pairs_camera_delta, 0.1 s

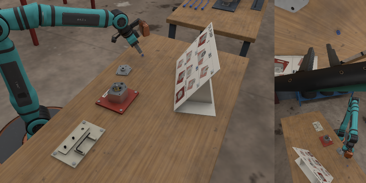R 9 -238 1359, 47 55 69, -31 -63 71, 32. Camera 815, 1 -75 -66

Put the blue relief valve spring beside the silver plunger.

position x=+19 y=-32 z=+52 rotation rx=+0.4 ry=-3.9 rz=-3.9
